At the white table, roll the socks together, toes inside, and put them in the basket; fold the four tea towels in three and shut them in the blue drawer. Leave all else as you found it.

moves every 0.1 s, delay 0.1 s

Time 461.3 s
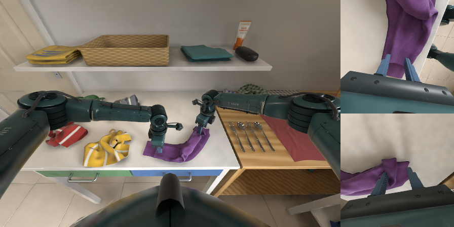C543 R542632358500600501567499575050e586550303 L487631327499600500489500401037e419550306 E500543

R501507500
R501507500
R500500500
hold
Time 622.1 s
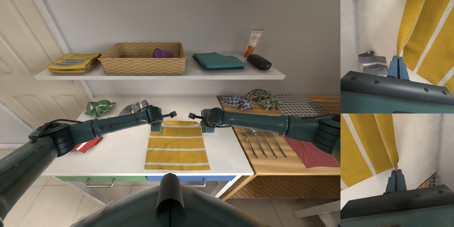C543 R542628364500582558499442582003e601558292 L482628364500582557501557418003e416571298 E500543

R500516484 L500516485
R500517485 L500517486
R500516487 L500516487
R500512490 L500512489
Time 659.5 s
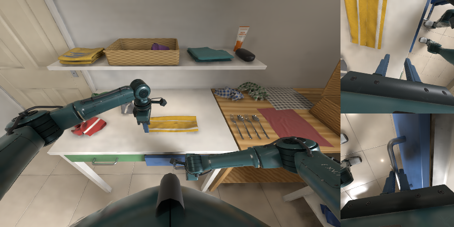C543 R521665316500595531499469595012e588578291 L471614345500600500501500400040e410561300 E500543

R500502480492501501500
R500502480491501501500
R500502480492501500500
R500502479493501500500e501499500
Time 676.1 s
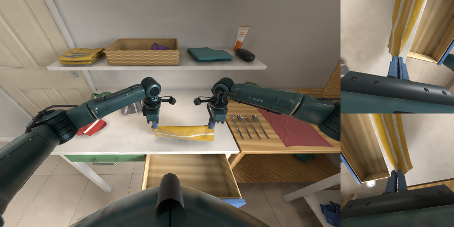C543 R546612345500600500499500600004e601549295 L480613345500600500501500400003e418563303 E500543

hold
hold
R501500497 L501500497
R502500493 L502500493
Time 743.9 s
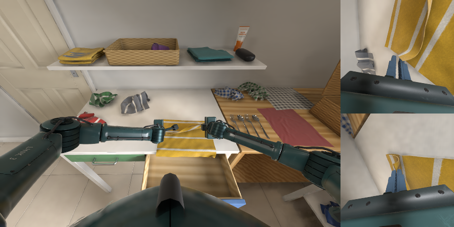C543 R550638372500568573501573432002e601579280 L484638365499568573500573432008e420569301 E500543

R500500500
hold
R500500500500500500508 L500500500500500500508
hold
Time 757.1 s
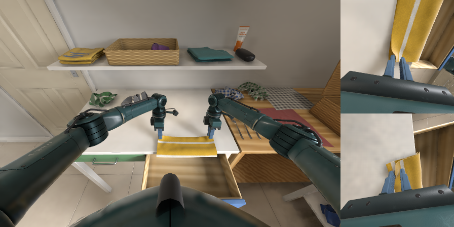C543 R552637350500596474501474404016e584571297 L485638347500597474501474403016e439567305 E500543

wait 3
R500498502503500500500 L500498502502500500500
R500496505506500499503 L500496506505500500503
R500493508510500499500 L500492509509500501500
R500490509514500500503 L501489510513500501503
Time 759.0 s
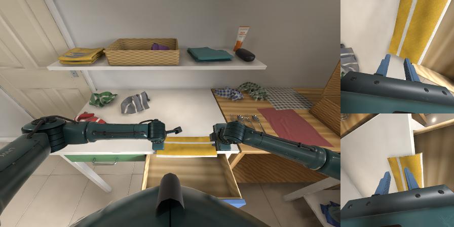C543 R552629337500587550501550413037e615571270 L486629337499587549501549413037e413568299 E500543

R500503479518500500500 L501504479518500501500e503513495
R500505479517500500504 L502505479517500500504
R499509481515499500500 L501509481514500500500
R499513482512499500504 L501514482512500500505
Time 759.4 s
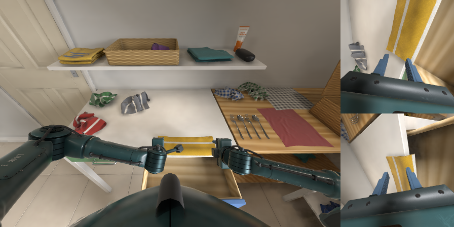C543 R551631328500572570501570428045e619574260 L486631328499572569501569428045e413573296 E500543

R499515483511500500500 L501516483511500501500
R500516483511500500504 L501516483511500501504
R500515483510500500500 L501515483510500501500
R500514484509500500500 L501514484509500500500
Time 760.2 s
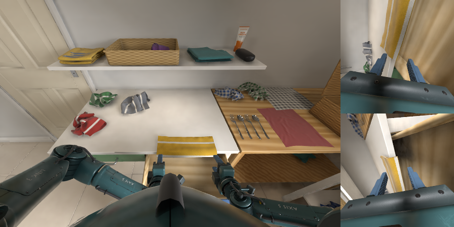C543 R551641315499550587500587450053e617582248 L487642315499551586500586449054e420587289 E500543

hold
hold
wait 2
R501501502 L500502501
R501503504 L499504503
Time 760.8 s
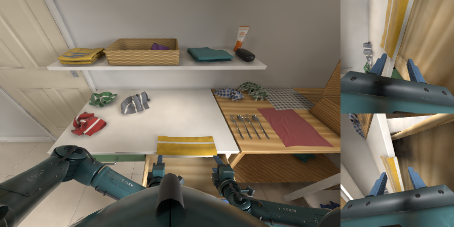C543 R551641315500549587501587451056e617583248 L487642315500550586500586450054e420587289 E500543

R502507506499500501500 L499506506500499500500
R502509509 L498508509e502498502
R502510511 L499509511
R501509513 L499509513
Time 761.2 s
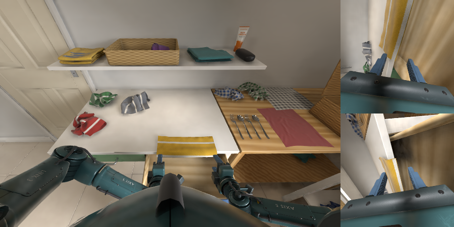C543 R552644318499550587500587450056e616583249 L487644317499550586501586450054e420587289 E500543

R501505514 L500506514
R501502516 L500502515
R501500517 L499500516
R500500516 L499500516
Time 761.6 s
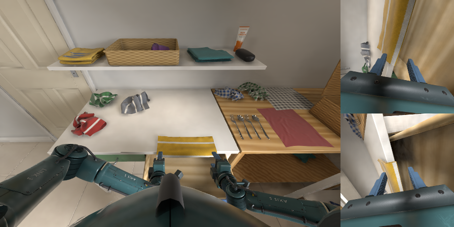C543 R552646324499550587500587450056e615584251 L487647323499550586501586450054e421586290 E500543

R500500515 L499500515
R500500514 L500500514
R500500511 L500500510
R500500507 L500500506
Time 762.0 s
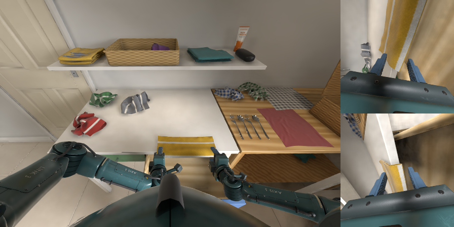C543 R552646330499550587500587450056e614585253 L486647329499550586500586450054e420585291 E500543

L500500503
hold
hold
hold
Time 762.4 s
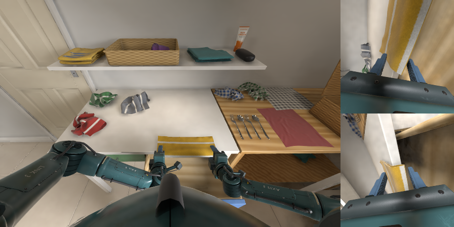C543 R552646332499550587500587450056e613585254 L486647331499550586501586450054e420584292 E500543

R500499499500500500492 L501498498500500500494
R499497499500500500485e502496503 L501496497501500500488e501497503
R499495498 L501495497
R500495497500500500489 L500495498500500500492
R501496497 L500495497
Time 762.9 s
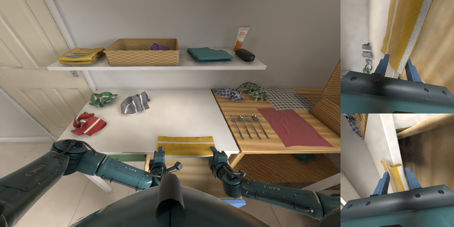C543 R552645331499550587500587450041e614584255 L487646330499550587501587450042e421584292 E500543

R500495497500500500492 L500495497500500500492
R500495497 L500496497
R500496497500500500490 L500497498500500500487
R500497498500500500490 L500497498
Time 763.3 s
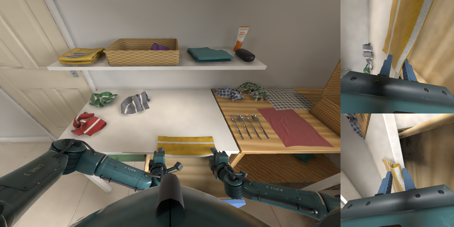C543 R552643330499550586500586450027e615583254 L487644329499550587501587450027e420583292 E500543

R500498498500500500491 L500498498500500500491
R500501497500500500491 L500501498500500500493
R500503497500500500495 L500503497
R500503498 L500503498
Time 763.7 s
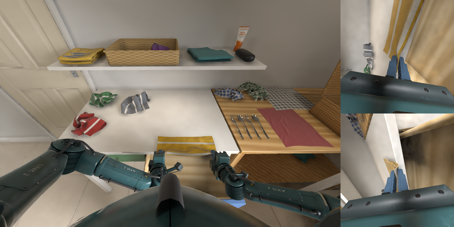C543 R552643329499550586500586450007e615583254 L487643328499550587501587450007e420583292 E500543

hold
hold
hold
R500502499499500500490
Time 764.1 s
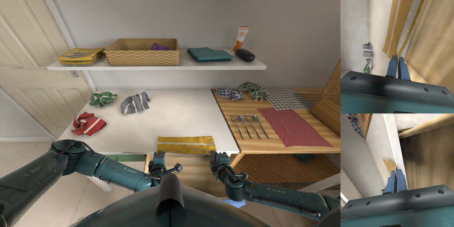C543 R552643329499550587500587450004e615583254 L487644328499550587500587450007e420584292 E500543

R500501499 L500499499499500500500
R501500497496500500500 L500496499497500500500
R501495496492500500500 L500491499494500500500
R501489495489500500500 L501486498491500500500
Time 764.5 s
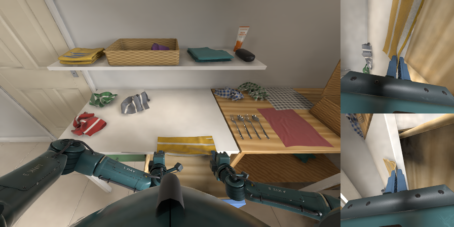C543 R552642328499552585500585448004e615583254 L487643327499553585501585447007e419583292 E500543

R501484496487500500500 L501483497488500500500
R501481496485500500500 L501481496485500500500
R501480497484500500500 L500480497484500500500e491480509
R500480497484500500500 L500479497484500499500
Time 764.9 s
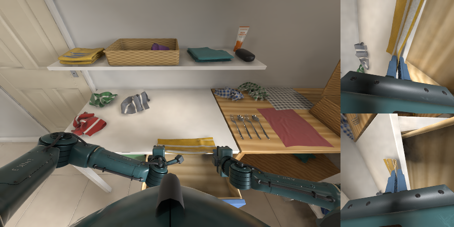C543 R552635326499568574501574432003e619577256 L487636326499568574500574432006e416578295 E500543

R499481496484500500500 L500480496485500499500
R500481495484500500500 L500482495485500500500
R500484494484500500500 L500485494484500500500
R500488492484500500500 L500487492484500500500
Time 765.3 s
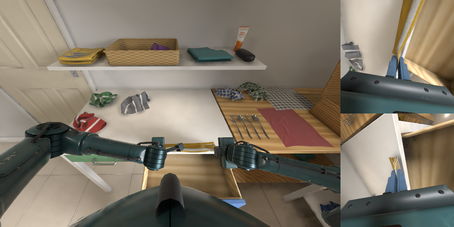C543 R553627325499582557501557418003e620570261 L487627324500582557500557418006e413570297 E500543

R500490491484500500500 L501489491484500500500
R500490491483501500500 L501490490484500500500
R500490491483501500500 L500490490484500500500
R500490490484500500500 L500490490484500500500
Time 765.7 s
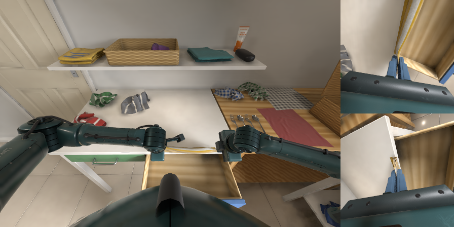C543 R553622321499593536501536407003e620566266 L487623320500593536500536407006e412566299 E500543

R500496491486500500500 L500496493486500500500
R500507495488500500500 L500507495489500500500
R500517498490500500500 L500517497491499500500
R499522498492500500500 L500521499492500500500
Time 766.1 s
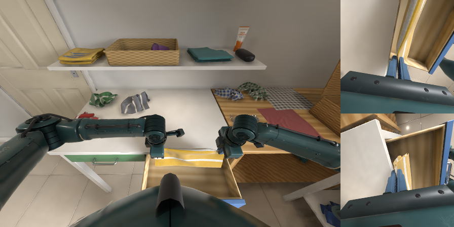C543 R553623318499598517501517402003e618566269 L487623317500598518500518402006e412565299 E500543

R500522498493500499500 L500522500493500500500e502506499
R500522499494500500500e494505506 L500522499494500499500
R500518500495500500500 L500518500495500500500
R500512500496500500500 L500513500496500500500
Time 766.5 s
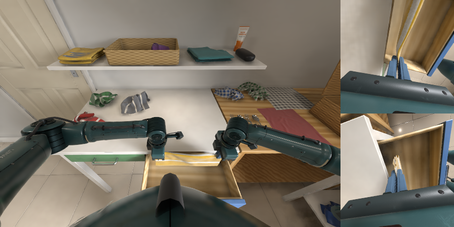C543 R552632318500600508501508400003e615569272 L487632317500600508501508400006e413568299 E500543

R500507499 L500507500
hold
hold
hold
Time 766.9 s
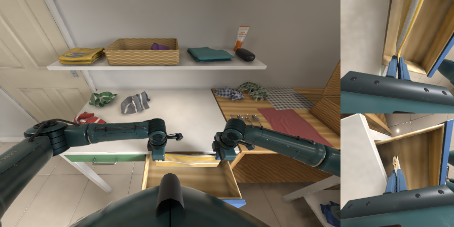C543 R552634318500600505501505400003e614570272 L487634317500600506500506400006e414570298 E500543

L500500500
hold
hold
L500500500499500500500
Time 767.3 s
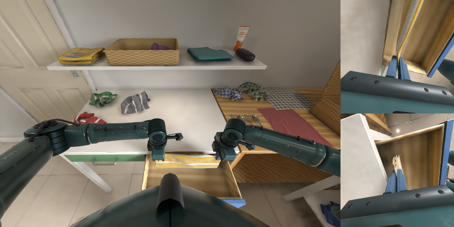C543 R552634318500600505501505400003e614569272 L487634317500600506500506400006e413570298 E500543

hold
hold
hold
hold
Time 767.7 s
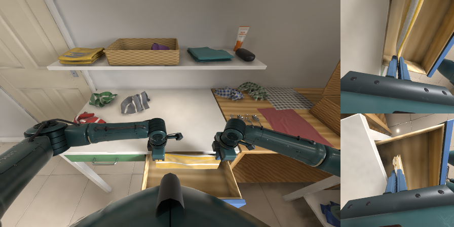C543 R553634318500600505501505400003e614569272 L487634317500600505501505400006e414570298 E500543

hold
hold
R500503501 L500502501
R500506503499500500500 L500505503
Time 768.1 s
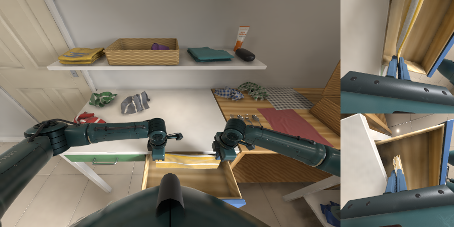C543 R553634318500600505501505400003e614569272 L487634317500600505500505400006e414570298 E500543

R500510505 L501511505499500500500
R501513507499500500500 L501515506
R501516506 L501518505499499500500
R501517503 L500518503499499500500
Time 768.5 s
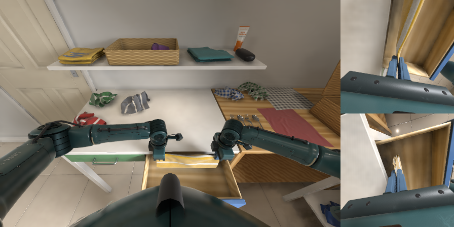C543 R553639320500600504501504400003e613571273 L487639319500600504501504400006e415571298 E500543

R501518497 L500518498
R500518493 L500518493501500500500
R500518490501500500500 L500518489
R500517489502500500500 L500517489502500500500
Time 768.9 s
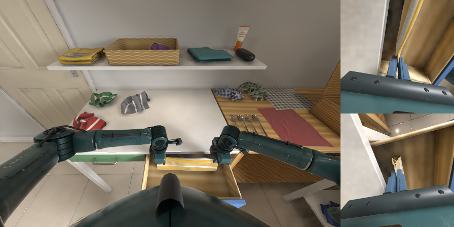C543 R553646319500600504501504400003e612574273 L487647318500600504501504400006e416575297 E500543

R500515487502500500500 L500516488502500500500
R500514485502500500500 L500515486502500500500
R501514485502500500500 L500514485502500500500
R500514485502500500500 L500514485502500500500
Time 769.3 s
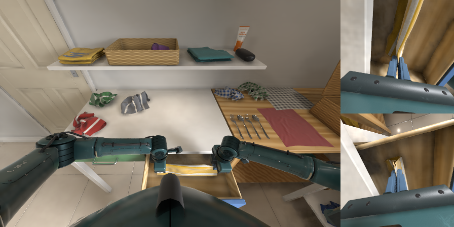C543 R553653313500600507501507400003e613576269 L487654312500600507501507400006e416579294 E500543

R500514485502500500500 L500514485502500500500
R500513485502500500500 L500514486502500500500
R500512484502500500500 L500512485502500500500
R500511483502500500500 L500511483503500500500
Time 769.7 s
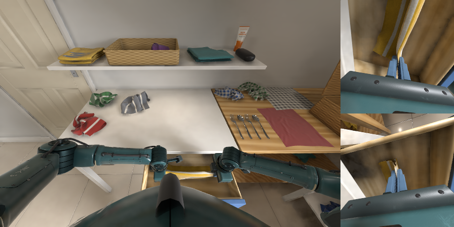C543 R553659307500599510501510401003e614578265 L487660306500600510501510400006e416582291 E500543

R501511483502500500500 L500511482e500506495
R500511483502500500500 L500511483502500500500
R500511484502500500500 L501510484502500500500
R500510485502500500500 L500510484502500500500
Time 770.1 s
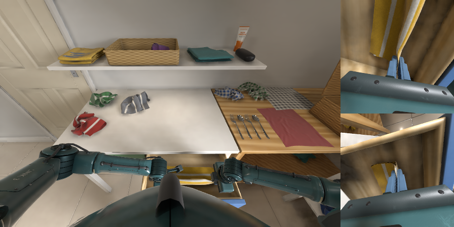C543 R553663300500599513501513401003e615579261 L488664299500599513501513401006e416585289 E500543

R500507488 L500507489
R500504493501500500500 L500505493501500500500
R500502497
hold
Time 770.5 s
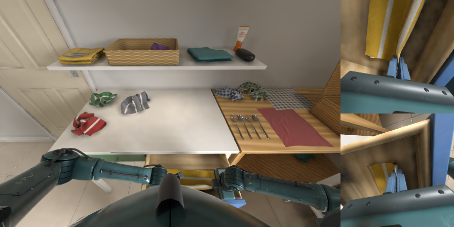C543 R553666295500599515501515401003e615580258 L488667294500599515501515401006e416588287 E500543

L500500500
hold
R501500500500500500510 L500500500500500500505
R501500500500500500508
R500500500
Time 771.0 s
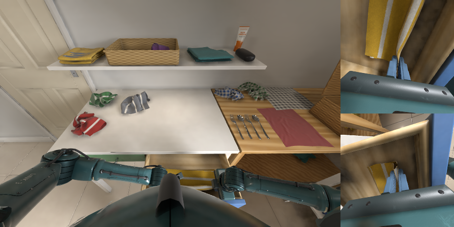C543 R553666295500599516501516401013e616580258 L488667294500599515501515401006e416588287 E500543

R499500500500500500497
R500500500500500500494
R500500500500500500503
hold
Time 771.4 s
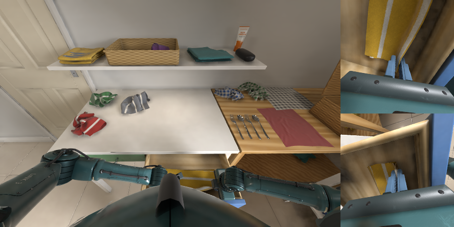C543 R553666295500599516501516401004e616580258 L488667294500599515501515401011e416588287 E500543

hold
R500500500500500500511 L500500500500500500511
hold
hold
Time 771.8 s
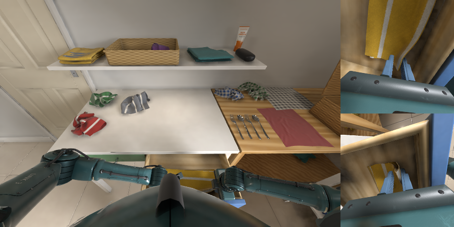C543 R553666295500599516501516401022e616580258 L488667294500599515501515401022e416588287 E500543

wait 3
R500498499499500500500 L500498499
R500495498 L500495498499500500500
R500491496498500500500 L500491496497500500500
R500487495497500500500 L500487495496501500500
